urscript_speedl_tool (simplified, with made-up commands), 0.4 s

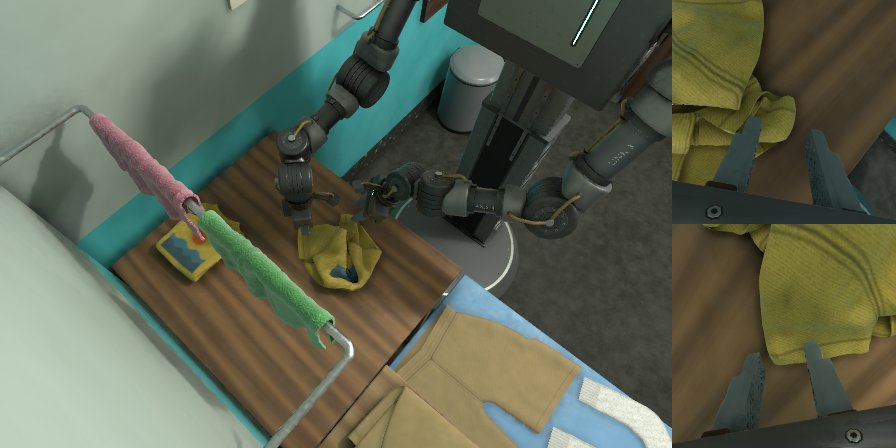R -106 1075 555, 1 100 -4, 14 -4 -99, 33. L 36 1062 587, -52 85 10, 19 0 98, 36. Base. Camera 1882, -2 89 46, 100 2 0

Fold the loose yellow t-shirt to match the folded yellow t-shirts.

right: speedl(in_tool([0.000, 0.000, 0.000, 0.00, 0.00, 0.00]), a=5)
right: rq_move(179)
left: speedl(in_tool([0.000, 0.002, 0.000, 0.00, 0.00, 0.00]), a=5)
left: rq_move(171)
set_base([0.000, 0.000, 0.000])
